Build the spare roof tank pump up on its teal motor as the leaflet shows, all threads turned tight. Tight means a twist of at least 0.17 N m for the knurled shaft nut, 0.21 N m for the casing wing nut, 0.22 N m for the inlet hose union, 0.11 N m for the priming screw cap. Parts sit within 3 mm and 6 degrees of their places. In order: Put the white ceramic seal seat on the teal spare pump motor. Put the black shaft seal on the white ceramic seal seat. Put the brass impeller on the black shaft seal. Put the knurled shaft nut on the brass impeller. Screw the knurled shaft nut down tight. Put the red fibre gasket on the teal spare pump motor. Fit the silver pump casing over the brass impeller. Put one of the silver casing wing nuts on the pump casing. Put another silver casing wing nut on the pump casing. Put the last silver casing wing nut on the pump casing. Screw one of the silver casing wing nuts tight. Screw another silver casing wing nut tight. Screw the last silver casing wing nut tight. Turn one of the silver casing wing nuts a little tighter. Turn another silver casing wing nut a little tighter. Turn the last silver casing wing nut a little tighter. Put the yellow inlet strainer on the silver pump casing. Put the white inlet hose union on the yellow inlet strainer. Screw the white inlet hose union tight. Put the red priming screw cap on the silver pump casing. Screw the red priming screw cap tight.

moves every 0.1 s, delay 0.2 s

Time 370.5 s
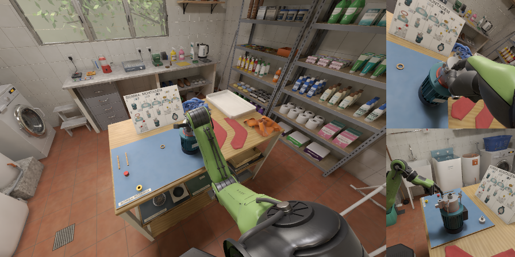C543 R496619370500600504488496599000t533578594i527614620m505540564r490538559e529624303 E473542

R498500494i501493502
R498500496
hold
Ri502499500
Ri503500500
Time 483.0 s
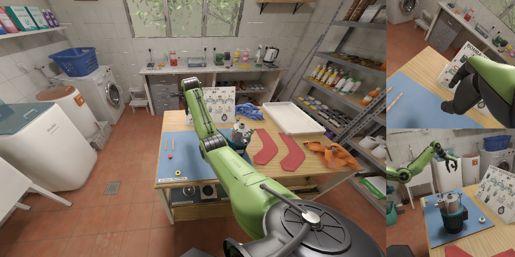C543 R489610412500600500487500599019t515523625i515571625m507543575r490540566e517594327 E473542

R498504491502499500500t500496500i500503500
R497509481505498501500i500504500
R497514475509497502500
R496517473513495502500
R496518474516494503500
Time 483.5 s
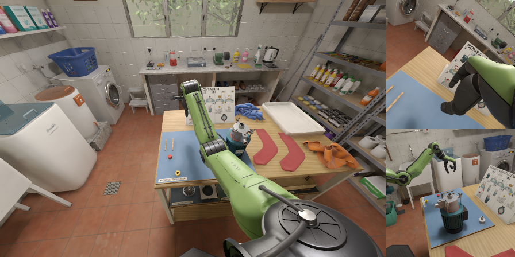C543 R488612408500600504485496599023t515520625i515573625m507543575r490540566e518600323 E473542

R497518476517494504500t500499500
R497518477516494504500
R496519476516494504500
R495523471515493505500
R495528466513493504500
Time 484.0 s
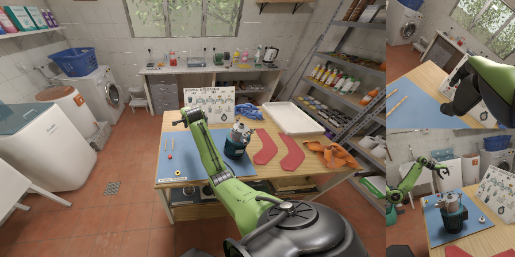C543 R486621396493595532477467592025t515519625i515575625m507543575r490540566e527622305 E473542

R494532463507493502500
R493534461501494500500
R492534462495495499500
R492533464491496497500
R492528469487497495500
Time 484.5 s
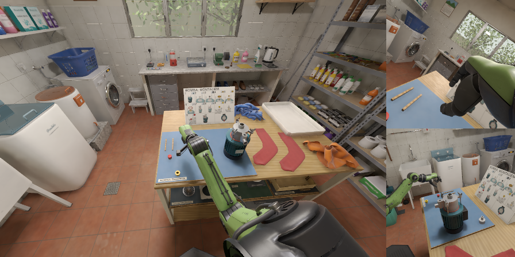C543 R483636379483587546468451581026t515518625i515575625m507543575r490540566e535636280 E473542

R493522475484498493500
R493518479483498493500
R494518480483498493500
R494519477483496492500
R494518475485495493500
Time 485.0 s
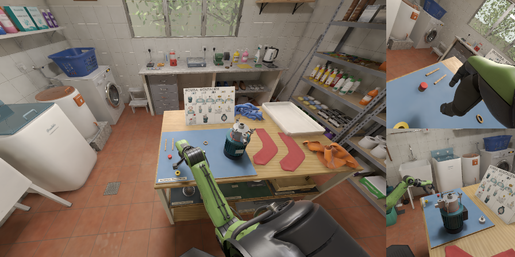C543 R480650362490597524460474588026t515518625i515575625m507543575r490540566e530638272 E473542

R494515476489495495500
R495512479493495497500
R497506487
hold
hold
